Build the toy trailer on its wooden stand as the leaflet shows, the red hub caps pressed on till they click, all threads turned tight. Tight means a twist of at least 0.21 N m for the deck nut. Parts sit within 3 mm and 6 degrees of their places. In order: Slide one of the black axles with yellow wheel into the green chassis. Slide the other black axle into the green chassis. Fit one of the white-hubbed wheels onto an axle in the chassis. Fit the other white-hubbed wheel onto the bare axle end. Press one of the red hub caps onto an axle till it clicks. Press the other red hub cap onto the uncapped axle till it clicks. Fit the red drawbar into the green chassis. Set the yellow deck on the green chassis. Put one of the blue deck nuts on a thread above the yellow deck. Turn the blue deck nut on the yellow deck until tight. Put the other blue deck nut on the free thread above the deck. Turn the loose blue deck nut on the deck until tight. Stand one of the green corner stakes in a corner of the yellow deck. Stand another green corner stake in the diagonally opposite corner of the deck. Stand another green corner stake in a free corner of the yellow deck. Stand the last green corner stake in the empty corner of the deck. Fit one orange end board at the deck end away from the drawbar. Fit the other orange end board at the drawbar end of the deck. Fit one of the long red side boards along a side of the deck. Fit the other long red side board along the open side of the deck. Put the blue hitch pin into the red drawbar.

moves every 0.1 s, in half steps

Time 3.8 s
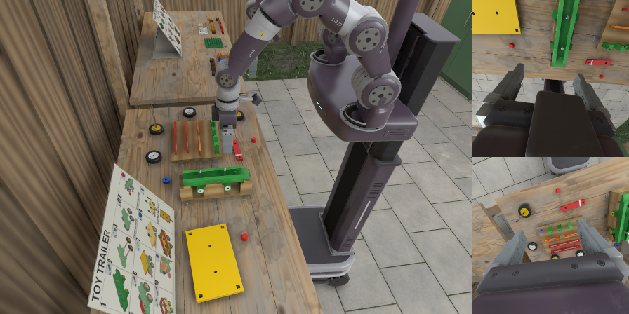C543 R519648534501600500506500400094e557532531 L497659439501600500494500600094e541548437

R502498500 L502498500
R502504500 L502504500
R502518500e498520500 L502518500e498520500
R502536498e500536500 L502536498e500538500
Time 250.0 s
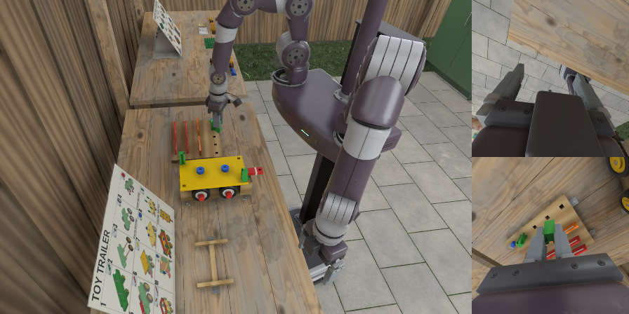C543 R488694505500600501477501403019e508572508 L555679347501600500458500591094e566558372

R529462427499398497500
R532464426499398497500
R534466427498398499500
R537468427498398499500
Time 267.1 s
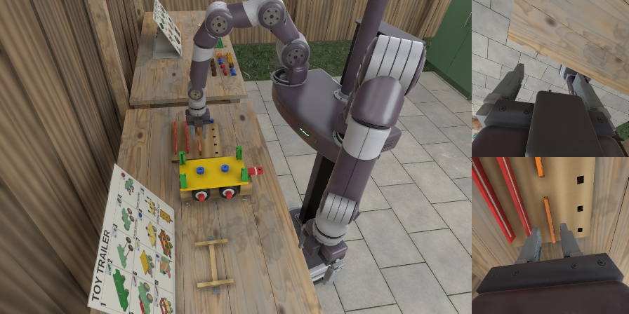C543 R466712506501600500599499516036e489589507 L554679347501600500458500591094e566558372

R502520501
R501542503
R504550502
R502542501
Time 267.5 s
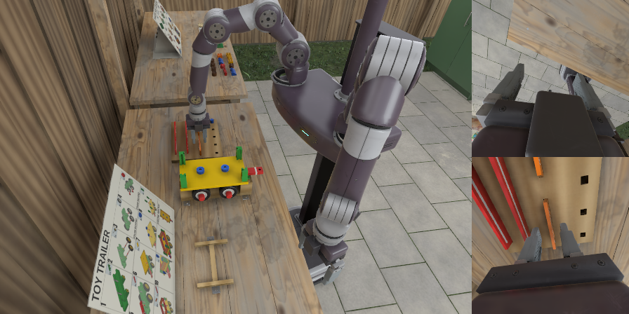C543 R466719506501600500599499516036e486595507 L554679347501600500458500591094e566558372

R502532501
R502524501
R502512501
hold
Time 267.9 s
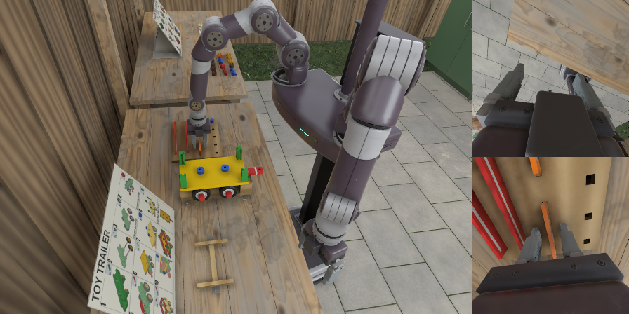C543 R466724506501600500599499516036e485600507 L554679347501600500458500591094e566558372

hold
R502498501500502500464
hold
hold
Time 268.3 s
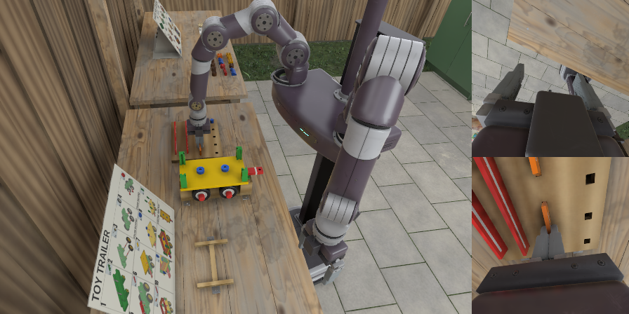C543 R466724506501600501599499515005e485600507 L554679347501600500458500591094e566558372

hold
hold
hold
R501478503
R500454500
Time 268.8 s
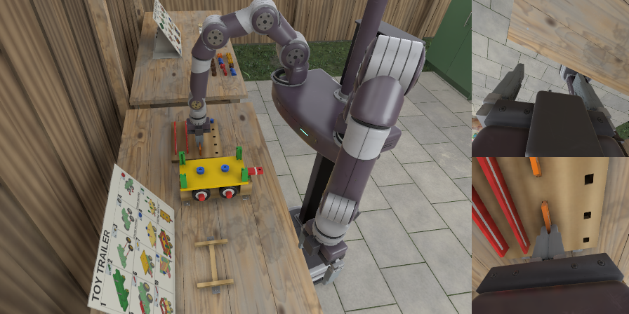C543 R466721506500600500599499515005e485599507 L554679347501600500458500591094e566558372

R498430490
R499414477
R496404452
R493402433498498499500
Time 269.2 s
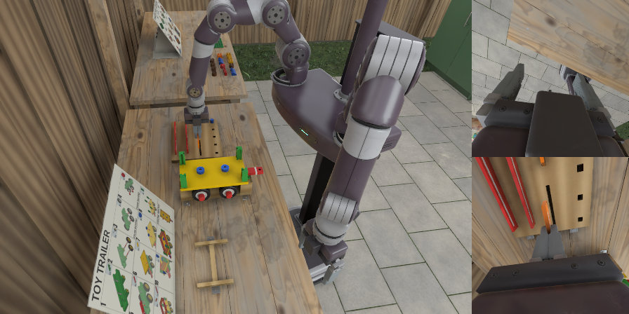C543 R465704499500600501599500516005e490584503 L554679347501600500458500591094e566558372

R491406418
R489412410
R488420403
R489426397
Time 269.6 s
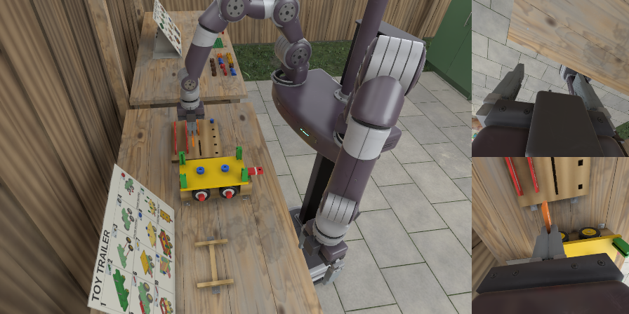C543 R463686480500600501599500516005e498571493 L554680347501600500458500591094e566558372

R489434392
R486442389
R485454383500500500500
R486470384
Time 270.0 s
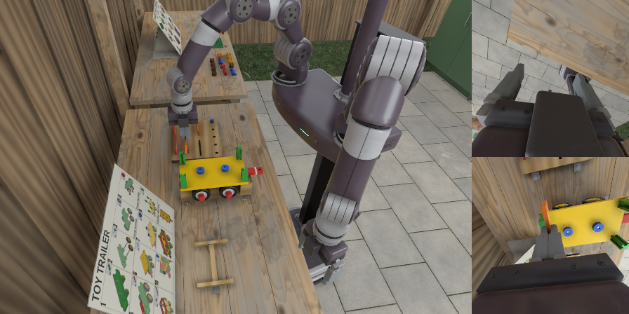C543 R460675457500600502599500516005e502568482 L554680347501600500458500591094e566558372

R489500401
R492528426498498499500
R496536457
R498526483497500501500
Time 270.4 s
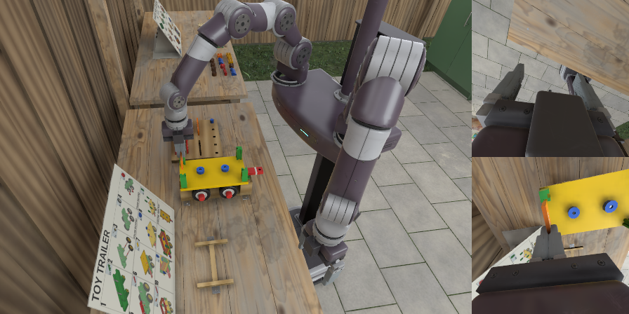C543 R458680444500600502599499517005e500575473 L554680346501600500458500591094e566558372

R501514498
hold
hold
hold
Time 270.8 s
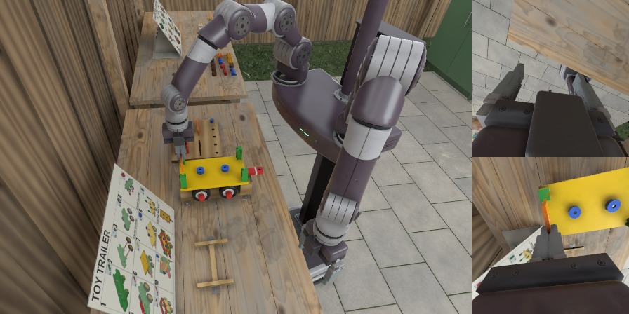C543 R458681444500600501599500517005e499577472 L555680347500600500458500591094e566558372

R501508503
R501516503
R501518503
R499514502
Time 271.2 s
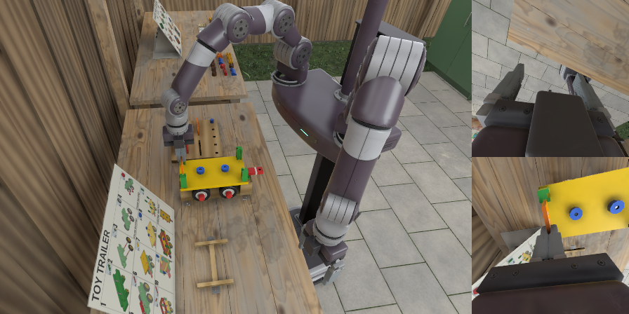C543 R458685443500600501599500517005e499578472 L554680347501600501458500591094e566558372

R501508503
hold
R501498503500498500500
hold
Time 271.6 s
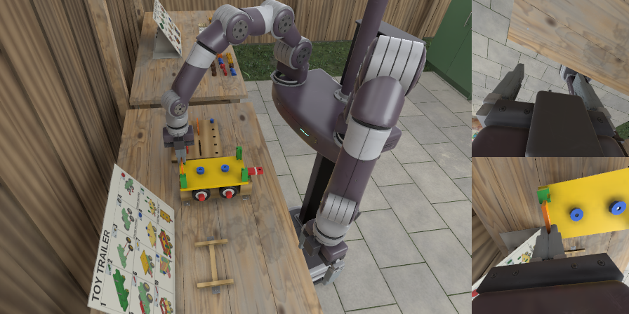C543 R458685444500600501598500517005e498579472 L555680347501600501458500591094e566558372

R501498503500500500500
hold
R501502503
R501516503
R501534503
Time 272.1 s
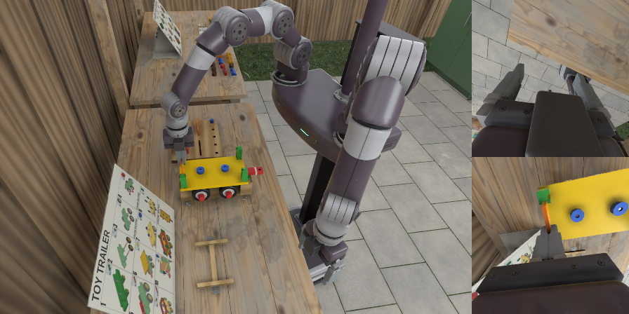C543 R458688444500600502599499517005e498580471 L555680347500600500458500591094e566558372

R501544503
R501544503
R501536503
R501524503
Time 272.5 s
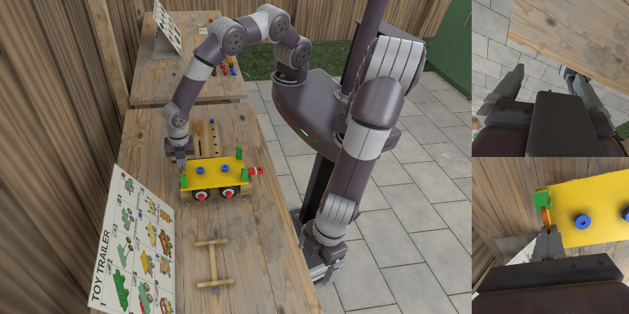C543 R458697444500600502599499517005e496587470 L554680347501600500458500591094e566558372

R502512501
R502502501500500500525
hold
R501500503
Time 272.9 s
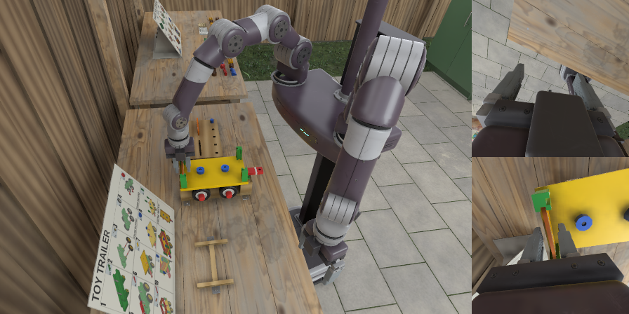C543 R458697443500600502599499517030e495588469 L555680347500600500458500591094e566558372

hold
hold
hold
hold
R501472503
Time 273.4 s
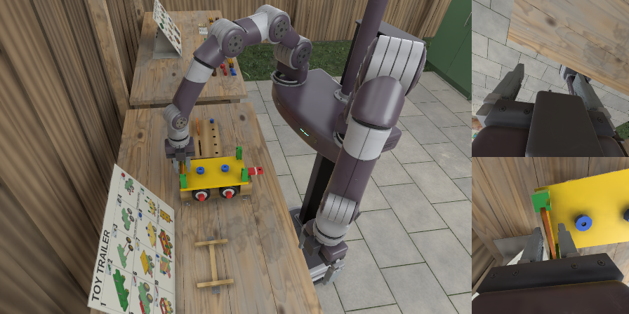C543 R458697444500600502599499517030e495588469 L555680347501600500458500591094e566558372

R501446507500500500506
R502432526
R502440551
R503462588
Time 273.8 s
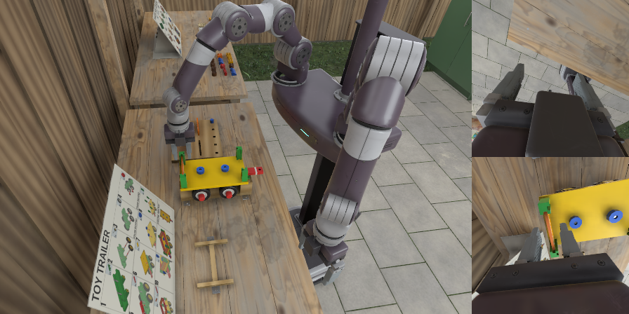C543 R458685450500600501599500517036e498578474 L555680347500600501458500591094e566558372

R504486620e503470567 Le498500499
R504506633
R505516636500502500500
R506522634
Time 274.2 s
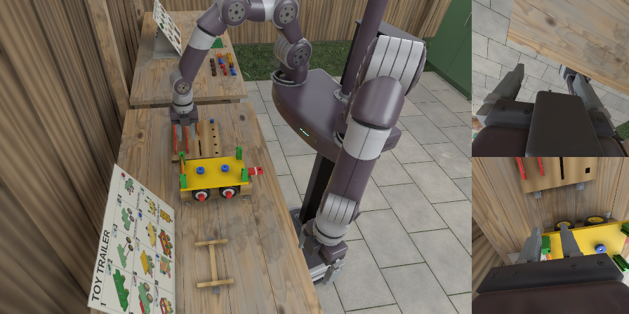C543 R459686477500600500599500516036e498573489 L554680347501600501458500591094e566558372

R507524633
R505528632
R505532632
R505538632
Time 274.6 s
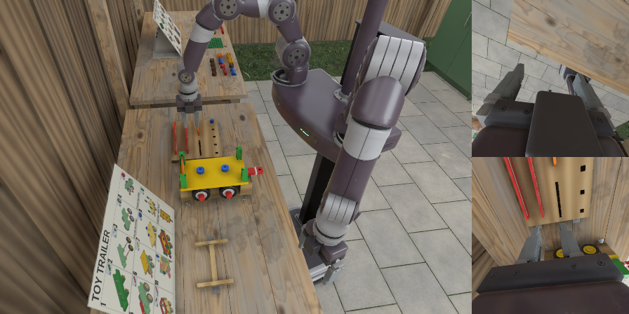C543 R460692503501600500599499516036e495574504 L554680347500600501458500591094e566558372

R506540630
R507544628
R504548624
R505556611
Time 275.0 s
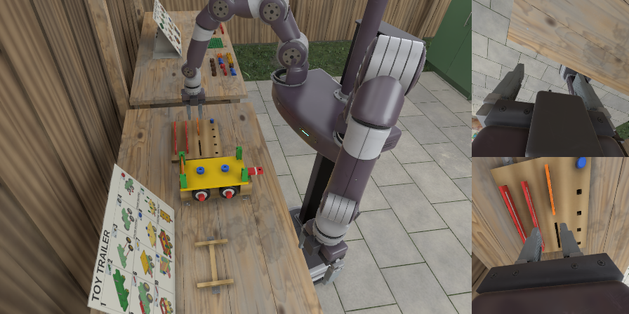C543 R461701526501600500599499516036e492581521 L554679347500600501458500591094e566558372

R505558593502502501500
R505550559
R503536529502500501500
R502520510
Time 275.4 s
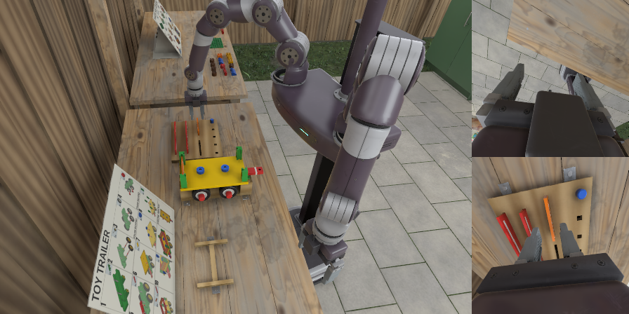C543 R461711539501600500599499516036e489591530 L554679347501600500458500591094e566558372

hold
hold
hold
R502520501
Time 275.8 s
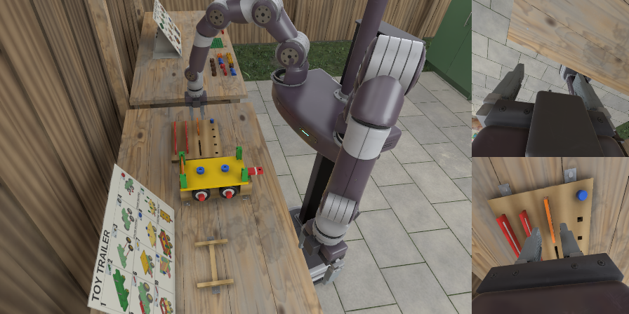C543 R461712539501600500599499516036e489592530 L554679347501600500458500591094e566558372

R502540501
R502548501
R502542501
R502532501
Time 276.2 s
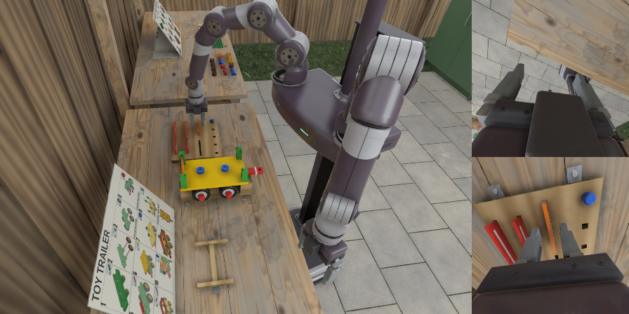C543 R461722539501600500599499516036e487600531 L554679347501600500458500591094e566558372

R502522501
R502512501
hold
hold
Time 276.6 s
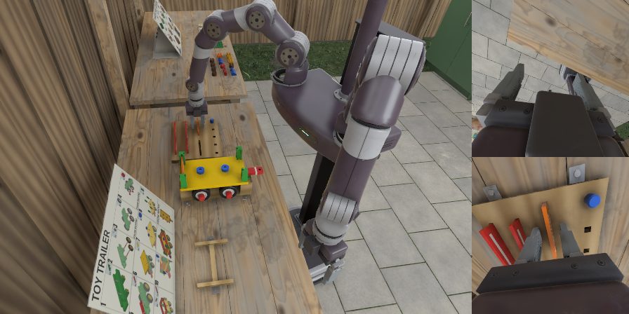C543 R461724540501600500599499516036e486603531 L554679347501600500458500591094e566558372

R503498499500500500464
hold
hold
hold
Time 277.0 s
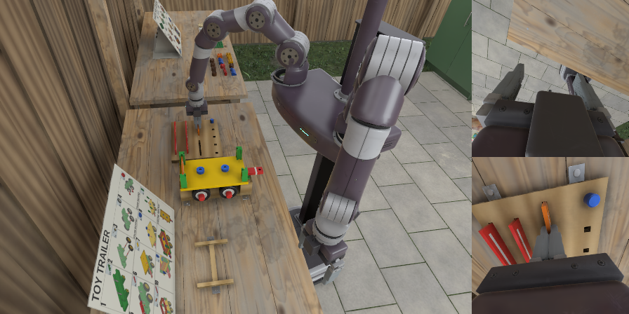C543 R461724539501600500599499516005e486603531 L554679347501600500458500591094e566558372

hold
hold
R500478500
R501454498
R508436481
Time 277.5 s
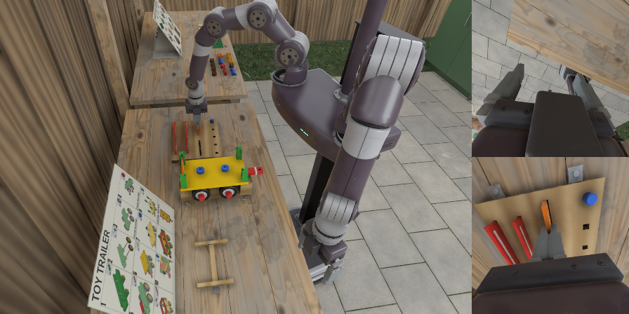C543 R461720539501600500599499516005e487599531 L554679347501600500458500591094e566558372

R517428459
R528426434
R539430414
R545436402
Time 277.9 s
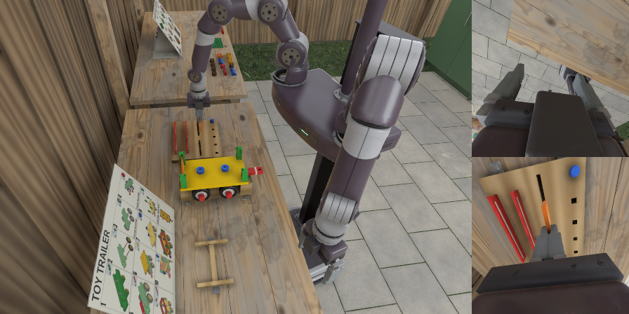C543 R465707529500600501599500516005e492583521 L554679347501600500458500591094e566558372

R549440399
R552446398
R554450397
R556452398
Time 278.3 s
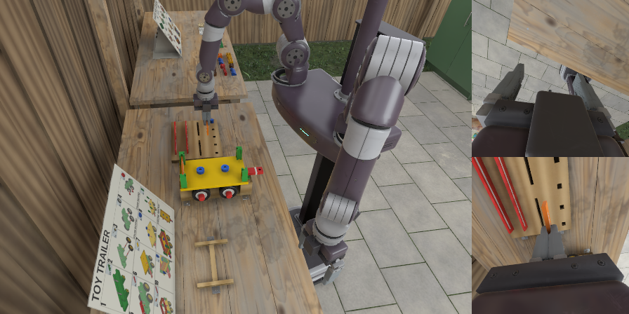C543 R476694506500600501599500516005e500571507 L554679347501600500458500591094e566558372

R559454398498498499500
R560456398
R561458397
R563462398
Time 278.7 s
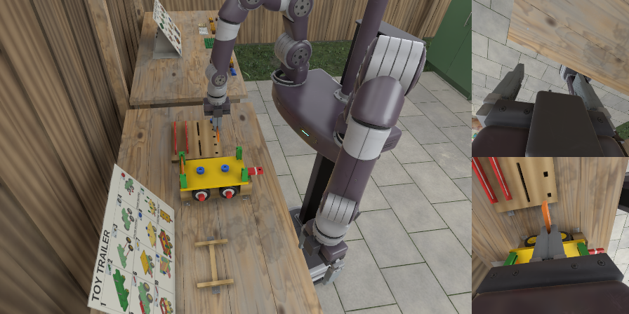C543 R488685485499600502599500517005e511562493 L554680347501600500458500591094e566558372

R567464400
R569468399
R568474400
R566488408
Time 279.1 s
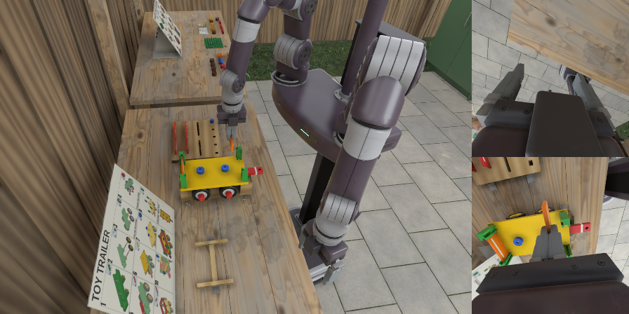C543 R501678464499600502599501517005e523558483 L554680347501600500458500591094e566558372

R561500419
R542514445
R523520474
R508514493
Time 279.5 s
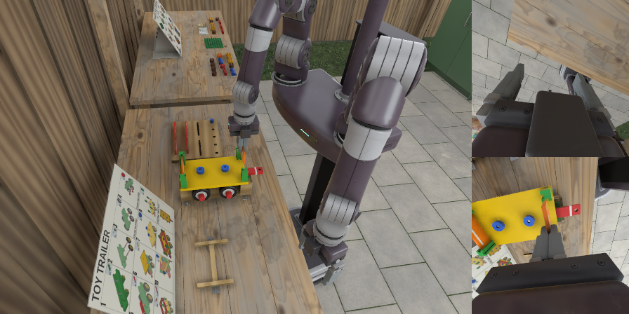C543 R510680452500600502599500517005e527560475 L555680346501600501458500591094e566558372

hold
hold
hold
R503510504
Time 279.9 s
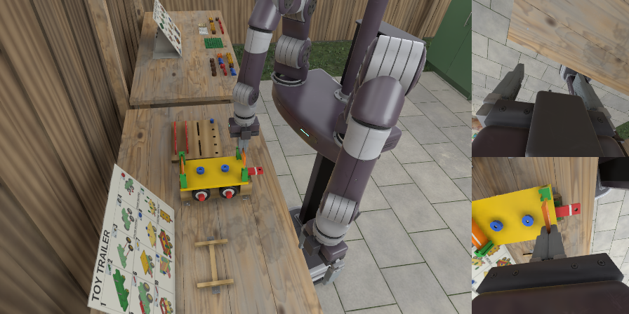C543 R510681452500600501599500516005e527560475 L554680347501600501458500591094e566558372

R503518504498498499500
R503520504
R501514503
R500508504500500500500
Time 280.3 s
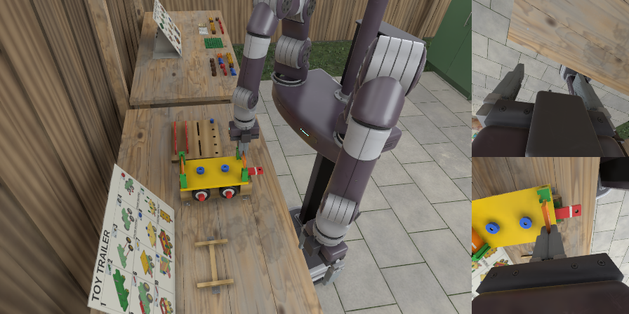C543 R510685452501600501598499517005e525563473 L554680347501600501458500591094e566558372

R501502503
hold
hold
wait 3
R502498505
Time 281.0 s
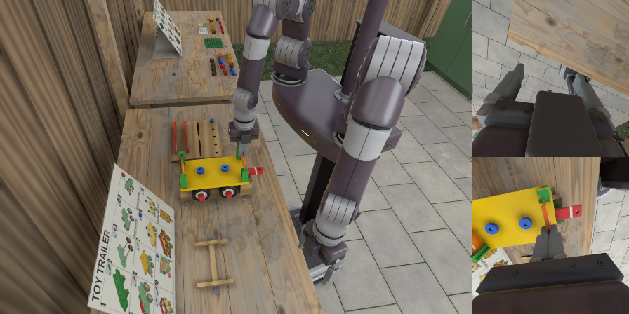C543 R510685452501600501598499517005e525563473 L554680347501600501458500591094e566558372

hold
hold
hold
R501518503e497518496 Le501500498
R501536503
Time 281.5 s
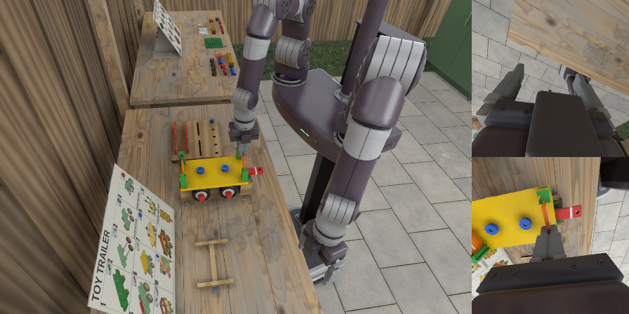C543 R510685453501600501598499517005e525564473 L554680347501600501458500591094e566558372

R501546503
R503544504
R503534504
R503524504
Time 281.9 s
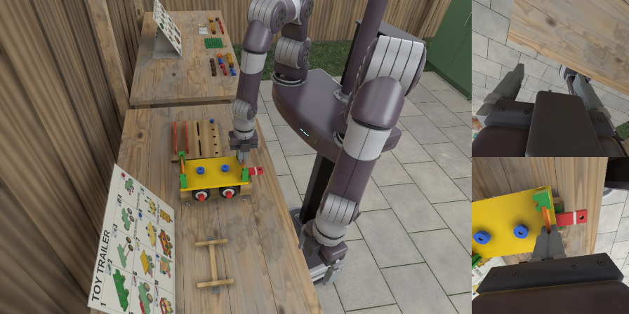C543 R510696453500600501598499517005e522572469 L554680346501600501458500591094e566558372

R503512504
R503504504500500500525
hold
hold
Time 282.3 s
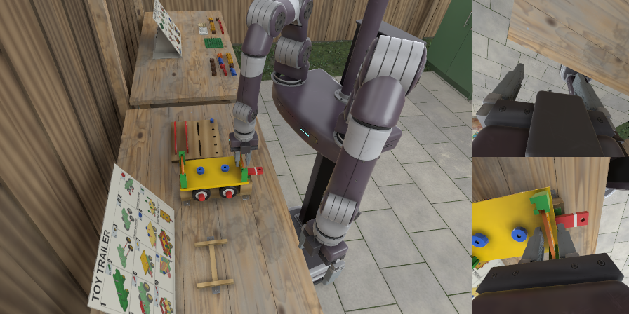C543 R511697453500600501599500517030e522573468 L555680347500600500458500591094e566558372

hold
hold
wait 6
R501498503
hold
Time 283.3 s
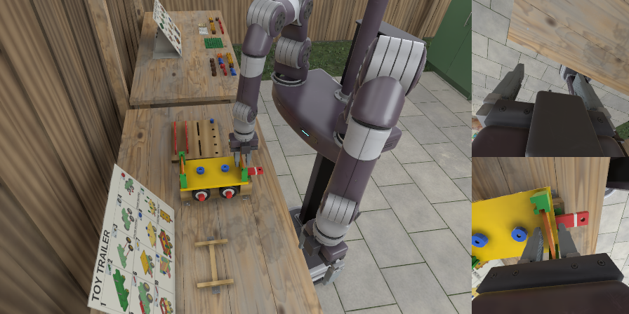C543 R511697453500600501599500517030e522573468 L555680347501600501458500591094e566558372

R502478501
R501454503500500500506
R490438515
R475438534
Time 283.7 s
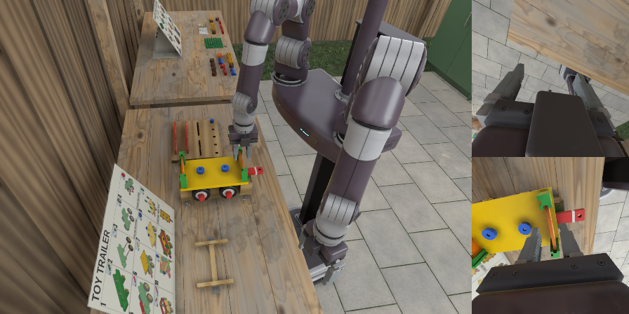C543 R510690454500600501599500517036e524567472 L555680346501600501458500591094e566558372

R452454561
R430480585
R417502601
R414514606
